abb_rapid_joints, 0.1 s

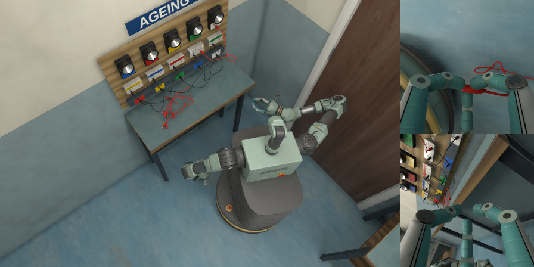R joints 85 57 -118 138 -39 -45 -48, 450 -63 781, 61 79 0, 0 0 -100, 21, tips 0 -19 147, 16 9 147, -16 9 147. L joints 13 41 -75 69 -143 57 84, 180 336 167, -24 0 -97, 44 89 -11, 11, tips 0 14 131, 11 -6 131, -13 -7 132. Torso joints 90. Base. Camera -474 415 2298, 45 -5 -89, -18 -98 -3
T_ROB_R: MoveAbsJ [85.2,56.6,-117.7,138.5,-39.4,-45.2,-47.9], vmax, fine, tool0;
T_ROB_R: g_MoveTo 21.3;
T_ROB_R: Set_thumb [0.0,-18.7,147.0];
T_ROB_R: Set_index [16.4,9.4,146.6];
T_ROB_R: Set_middle [-16.0,9.0,146.8];
T_ROB_L: MoveAbsJ [13.4,41.0,-75.2,69.0,-143.2,57.1,83.6], vmax, fine, tool0;
T_ROB_L: g_MoveTo 11.1;
T_ROB_L: Set_thumb [0.0,13.6,131.2];
T_ROB_L: Set_index [10.9,-5.9,131.3];
T_ROB_L: Set_middle [-12.8,-7.3,131.5];
Set_torso [90.0];
Set_base [0.0,0.0,0.0];

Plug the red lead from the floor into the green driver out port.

T_ROB_R: MoveAbsJ [85.6,56.6,-117.7,138.7,-38.8,-45.3,-48.1], vmax, fine, tool0;
T_ROB_R: Set_thumb [0.0,-18.1,146.2];
T_ROB_R: Set_index [16.2,10.2,146.2];
T_ROB_R: Set_middle [-15.7,8.7,146.1];
T_ROB_L: MoveAbsJ [13.4,41.3,-75.1,69.6,-143.5,57.4,83.9], vmax, fine, tool0;
T_ROB_L: g_MoveTo 0.0;
T_ROB_L: Set_thumb [0.0,12.5,131.1];
T_ROB_L: Set_index [5.0,-6.8,128.4];
T_ROB_L: Set_middle [-4.4,-4.1,126.2];
Set_torso [113.7];
